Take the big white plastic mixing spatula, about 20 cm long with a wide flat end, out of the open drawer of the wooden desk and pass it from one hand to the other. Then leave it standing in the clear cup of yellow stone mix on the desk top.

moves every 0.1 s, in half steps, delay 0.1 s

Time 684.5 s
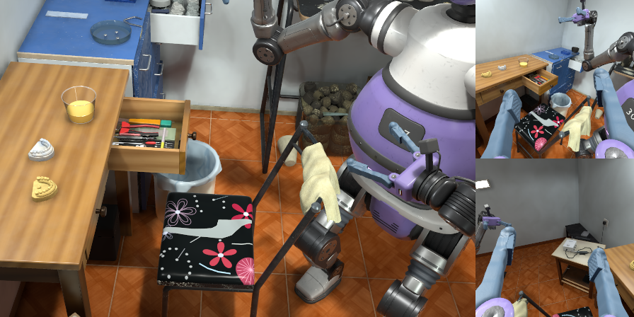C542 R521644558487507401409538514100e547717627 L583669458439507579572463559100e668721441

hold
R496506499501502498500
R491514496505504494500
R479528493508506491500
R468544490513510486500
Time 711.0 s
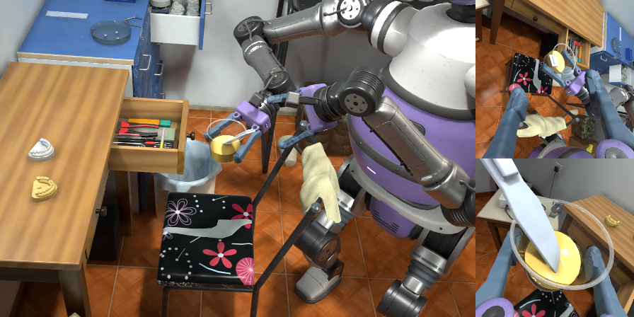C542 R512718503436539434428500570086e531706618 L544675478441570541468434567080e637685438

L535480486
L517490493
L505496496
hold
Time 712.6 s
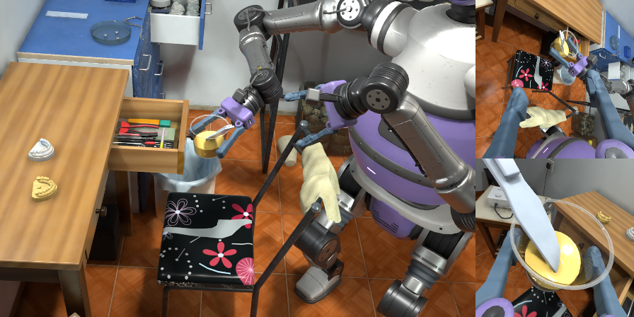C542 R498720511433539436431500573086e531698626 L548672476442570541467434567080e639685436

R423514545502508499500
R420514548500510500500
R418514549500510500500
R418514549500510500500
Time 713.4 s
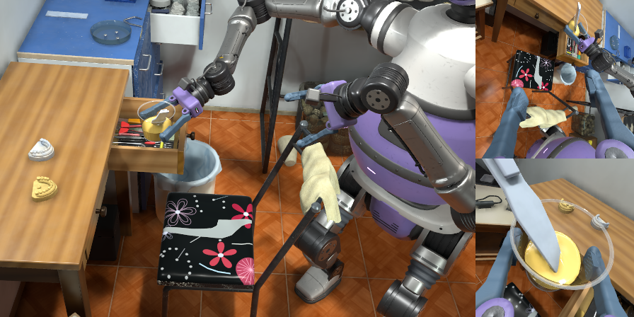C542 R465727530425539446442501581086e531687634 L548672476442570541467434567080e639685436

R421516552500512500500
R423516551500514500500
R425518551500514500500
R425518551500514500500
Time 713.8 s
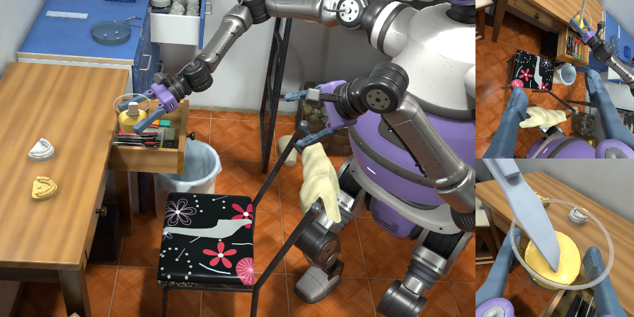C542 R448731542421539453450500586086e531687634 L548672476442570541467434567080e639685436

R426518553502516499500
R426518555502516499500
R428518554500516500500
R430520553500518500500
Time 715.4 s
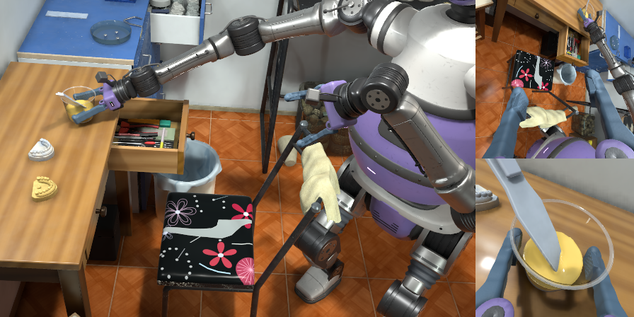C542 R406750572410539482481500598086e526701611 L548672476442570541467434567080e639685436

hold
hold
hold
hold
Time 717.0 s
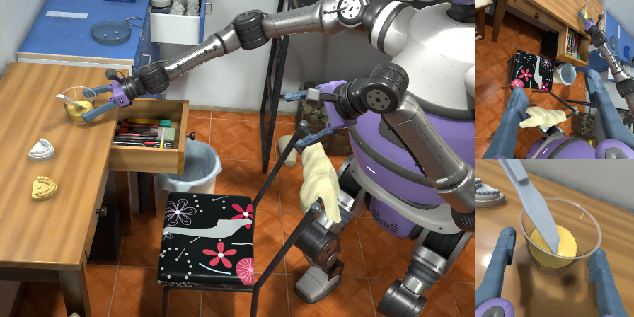C542 R416746574410539482481500598100e531700624 L549672476442570541467434567080e639685436

R573456514
R577448515
R577446515
R566452512
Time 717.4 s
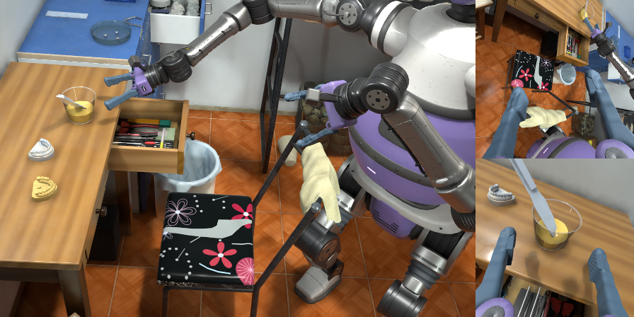C542 R430736577410539482481500598100e534689637 L549672476442570541467434567080e639685436

R550464508
R529480506
R511492503
R503498503
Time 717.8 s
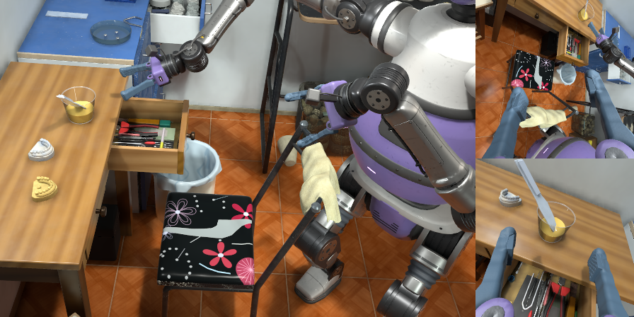C542 R440729579410539482480500598100e534669642 L549672476442570541467434567080e639685436

hold
hold
hold
hold
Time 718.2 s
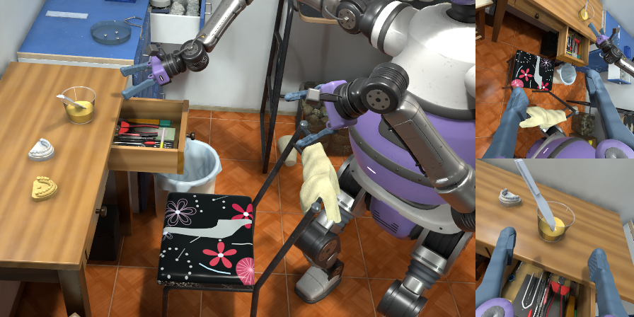C542 R440729579410539482481500598100e534668642 L549672476442570541467434567080e639685436

hold
hold
hold
hold
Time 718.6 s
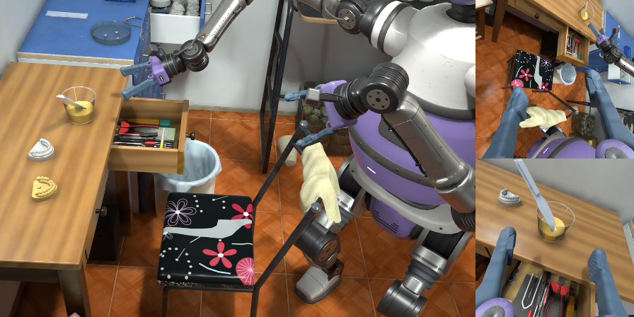C542 R440729579410539482481500598100e534668642 L549672476442570541467434567080e639685436

hold
hold
hold
hold
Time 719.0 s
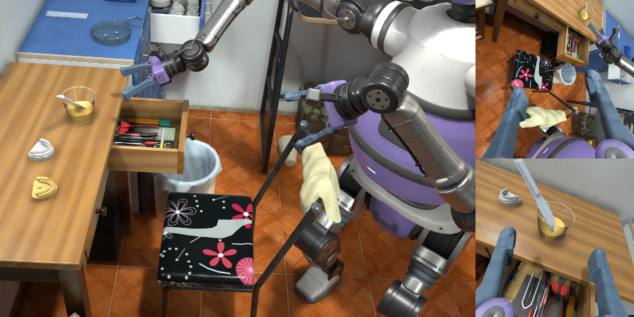C542 R440729579410539482481500598100e534668642 L549672476442570541467434567080e639685436

hold
hold
hold
hold
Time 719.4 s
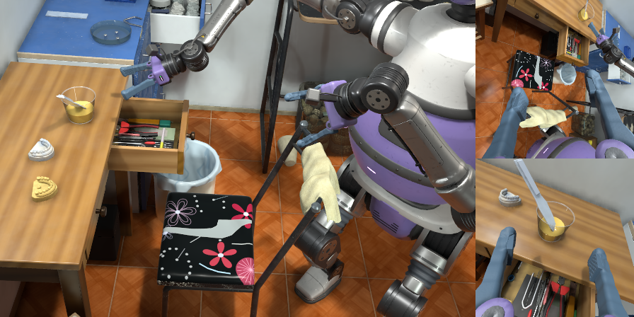C542 R440729579410539482481500598100e534668642 L549672476442570541467434567080e639685436

done
